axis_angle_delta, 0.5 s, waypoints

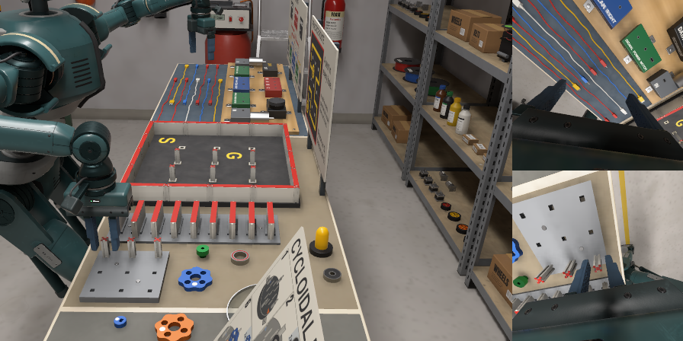R 273 -494 892, 0 1 -100, -100 0 0, 28. L 386 438 1037, 0 0 -100, 57 -82 0, 110. Base. Camera 532 -1289 1448, 3 89 -45, 100 -2 3

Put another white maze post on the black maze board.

right position: 0.0 0.0 0.0; rotation: 0.74 -0.59 -0.33 0.6; gripper: 0.0
left position: 0.0 0.0 0.0; rotation: 0.02 0.30 -0.95 0.5
